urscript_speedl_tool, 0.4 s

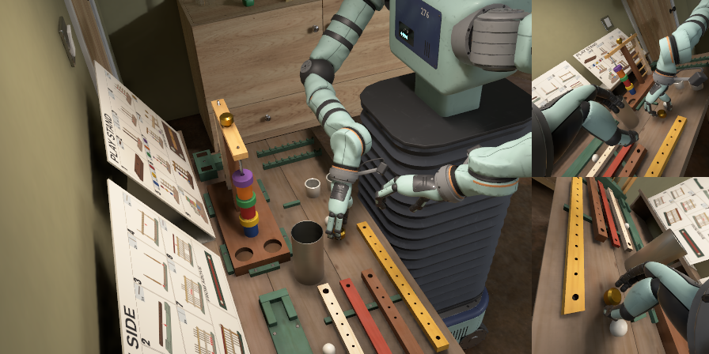R 98 851 813, 1 100 0, -47 1 -88, 37, tips 13 14 105, 18 64 105, 4 64 105. L 196 679 702, -19 93 30, 96 24 -15, 46, tips 12 -10 104, 18 -69 105, 3 -69 105. Base. Camera 882, -6 64 77, 100 9 0

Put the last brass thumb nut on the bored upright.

speedl(in_tool([-0.001, 0.002, 0.014, 0.00, 0.00, 0.00]), a=5) # right
rq_move(179) # right
set_thumb([0.000, 0.016, 0.000]) # right
set_index([0.000, -0.015, 0.000]) # right
set_middle([0.000, -0.012, 0.000]) # right
speedl(in_tool([0.000, 0.000, 0.000, 0.00, 0.00, 0.00]), a=5) # left
rq_move(108) # left
set_thumb([0.000, 0.000, 0.000]) # left
set_index([0.000, 0.000, 0.000]) # left
set_middle([0.000, 0.000, 0.000]) # left
set_base([0.000, 0.000, 0.000])
